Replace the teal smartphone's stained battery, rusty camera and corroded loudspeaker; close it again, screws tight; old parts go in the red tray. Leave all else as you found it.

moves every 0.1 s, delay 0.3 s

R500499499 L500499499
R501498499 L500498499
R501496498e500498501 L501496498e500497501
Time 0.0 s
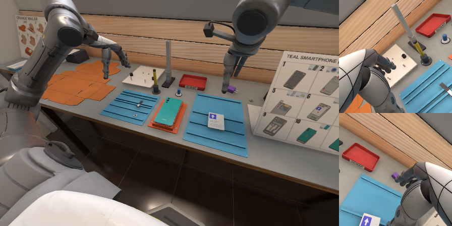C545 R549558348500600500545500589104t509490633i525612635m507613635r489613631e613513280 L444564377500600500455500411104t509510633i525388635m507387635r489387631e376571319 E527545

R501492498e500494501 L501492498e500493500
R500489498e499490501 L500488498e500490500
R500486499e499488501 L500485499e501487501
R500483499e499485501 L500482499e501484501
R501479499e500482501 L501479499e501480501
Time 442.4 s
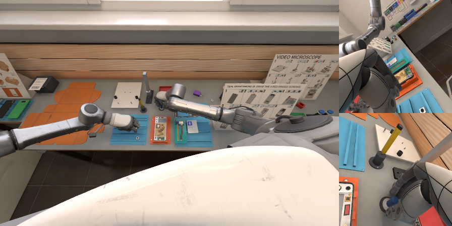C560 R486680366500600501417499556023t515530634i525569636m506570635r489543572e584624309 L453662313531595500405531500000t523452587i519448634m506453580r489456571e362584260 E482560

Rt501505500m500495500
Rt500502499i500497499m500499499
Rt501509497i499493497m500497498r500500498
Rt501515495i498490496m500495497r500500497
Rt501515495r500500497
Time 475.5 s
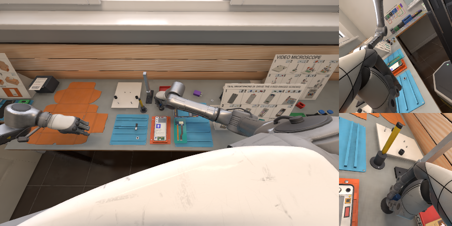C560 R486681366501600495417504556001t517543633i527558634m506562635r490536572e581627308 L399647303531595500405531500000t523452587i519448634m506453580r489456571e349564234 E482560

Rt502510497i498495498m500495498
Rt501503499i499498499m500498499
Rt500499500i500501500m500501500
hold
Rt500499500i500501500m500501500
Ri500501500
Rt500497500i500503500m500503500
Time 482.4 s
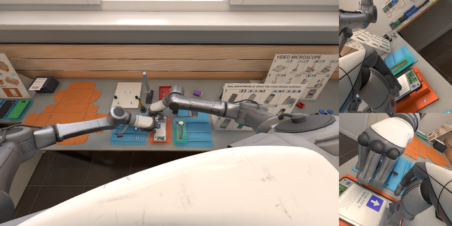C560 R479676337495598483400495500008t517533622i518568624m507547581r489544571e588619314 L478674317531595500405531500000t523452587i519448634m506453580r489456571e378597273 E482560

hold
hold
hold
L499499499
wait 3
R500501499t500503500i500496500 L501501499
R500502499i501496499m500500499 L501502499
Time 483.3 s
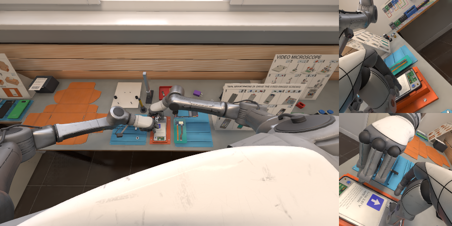C560 R480676337495598483400495500008t517533622i518568624m507547581r489544571e588619314 L478674317531595500405531500000t523452587i519448634m506453580r489456571e378597273 E482560

R500504499t501511497i502488495m500500497r500500498 L500503499
R499506499t500501500i500499500m500501500r501500500 L500504499
R499506499t500505499i501495499m500500499r500500499 L500504499
R500505499500501500500t499496502i499504503m500500502r500500501 L500503499
R500503499i499503501
R500502499 L501500499
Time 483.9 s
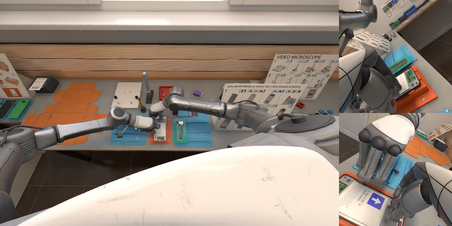C560 R479678337495598483400495500000t518540621i519562622m507547579r489544571e587620314 L478676316531595500405531500000t523452587i519448634m506453580r489456571e379598272 E482560

hold
hold
hold
hold
hold
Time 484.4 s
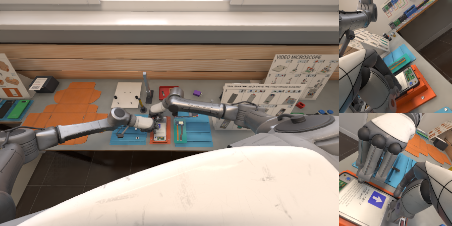C560 R479680337495598483400495501003t517537622i518565624m507547580r489544571e587620313 L478676317531595500405531500000t523452587i519448634m506453580r489456571e379599272 E482560

hold
Rt500499500
hold
hold
hold
R499500499
hold
R500500499
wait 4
Rt500503500i500497500
Rt501504500i501495500
Rt501504500i500499500
Rt501504500i500501499
R501501498t501504500
Rt500501500
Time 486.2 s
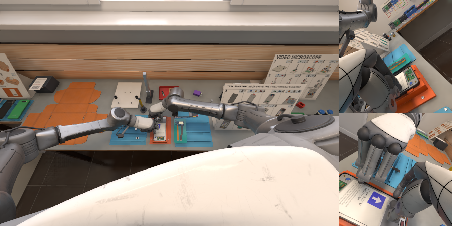C560 R479680337495598483400495501000t518539622i519564624m507547580r489544571e587620313 L478676317531595500405531500000t523452587i519448634m506453580r489456571e379599272 E482560

Rt500501500i501496499m500500499r500500499
Rt500503499i501492498m500500497r500500497
R500500499m500500496
Rt500503499i501494498r500500497
Rm500500497r500500497
Rm500500497r500500497
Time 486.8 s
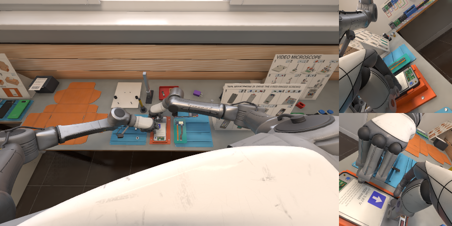C560 R479680337495598483400495501000t518541622i519564624m507547578r489544569e587620313 L478676317531595500405531500000t523452587i519448634m506453580r489456571e379599272 E482560

Rm500500497r500500497
Rm500500497r500501498
Rm500501497r500501498
Rr500501499
Rr500501499
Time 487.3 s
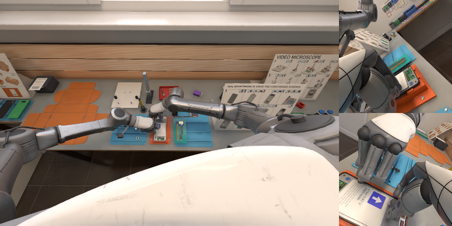C560 R479680337494598483400495501000t518541622i519564624m507547574r489544565e587620313 L478676317531595500405531500000t523452587i519448634m506453580r489456571e379599272 E482560

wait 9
Rt500504498
hold
hold
hold
hold
hold
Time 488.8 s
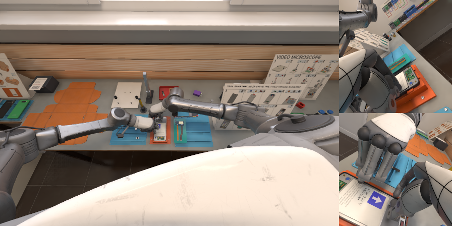C560 R479680337494598483400495501000t518542622i519564624m507548571r489546563e587620313 L478676317531595500405531500000t523452587i519448634m506453580r489456571e379599272 E482560

Ri500496498
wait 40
R501499499
hold
Rt500501500i501496499
Rt500502500i501497499m500500499r500500499
Rt500502500m500500498r500501498
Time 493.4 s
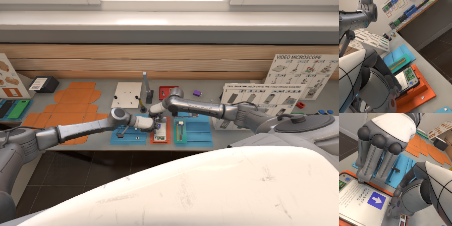C560 R479680337495598483400495501000t519545620i519561622m507548571r489546563e587620313 L478676317531595500405531500000t523452587i519448634m506453580r489456571e379599272 E482560

Rt500502500
Rt499498500i499501500m500500502r500499502
Rt499494501i499504501m500499508r500497507
Rt499492502i499505502m500498509r500499507
Rm500500503r500499506
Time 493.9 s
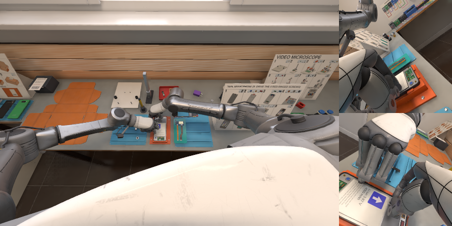C560 R479680337495598483400495501000t519545621i520559622m507548570r489546562e587620313 L478676317531595500405531500000t523452587i519448634m506453580r489456571e379599272 E482560

Rt499495501m500500502r500499504
Rm500500502r500499503
Rm500500502
Rt500497501m500501502
hold
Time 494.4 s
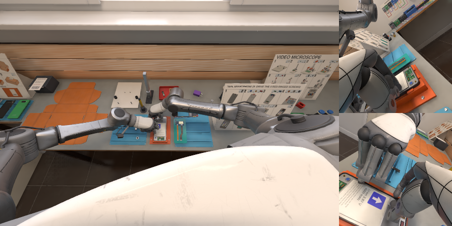C560 R479680337495598483400495501001t518538622i519564624m507546577r489543571e587620313 L478676317531595500405531500000t523452587i519448634m506453580r489456571e379599272 E482560

hold
R501499499
R502499500
R502499500
hold
R501499499t500501500
hold
R501500499500499500500
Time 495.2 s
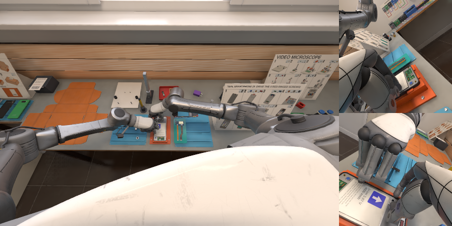C560 R480680337495598483400495501004t517535623i519564624m507547580r489543572e587620313 L478676317531595500405531500000t523452587i519448634m506453580r489456571e379599272 E482560

hold
R500500499
hold
hold
Ri499501500
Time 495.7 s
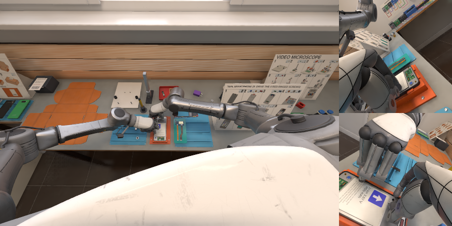C560 R480680337495598483400495500003t517536623i519564623m507547580r489543572e587620313 L478676317531595500405531500000t523452587i519448634m506453580r489456571e379599272 E482560

R500500499
hold
hold
R500500499
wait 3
Rt501504500i500498501
Rt501506500i500496501
Rt501506500
Rt500502499i500499500
Rt501505498i501497498r500500499
Rt501508497i501494497m500500497r500500497
Rt501508497i501493497
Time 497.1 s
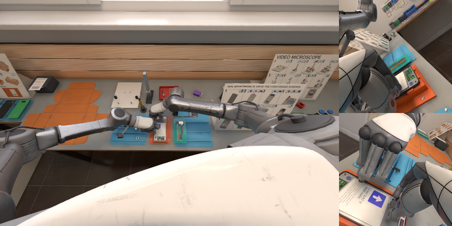C560 R480680337495598483400495500000t518539623i519562624m507547580r489543572e587620314 L478676317531595500405531500000t523452587i519448634m506453580r489456571e379599272 E482560

Rt501508497m500500496r500500497
Rt501508497m500500497r500500497
Rt501508497m500500497r500500497
Rt501508497m500500497r500500497
hold
Rt501508497m500500497r500501497
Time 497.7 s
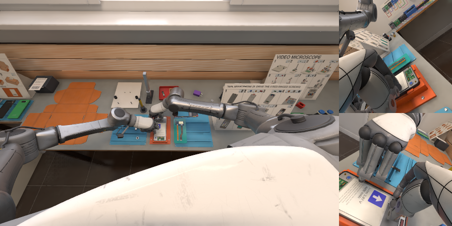C560 R480680337495598483400495500000t518540623i519563624m507547575r489543567e587620314 L478676317531595500405531500000t523452587i519448634m506453580r489456571e379599272 E482560

hold
Rt501508497m500500497r500501497
hold
Rt501508497m500501498r500501498
L500501499
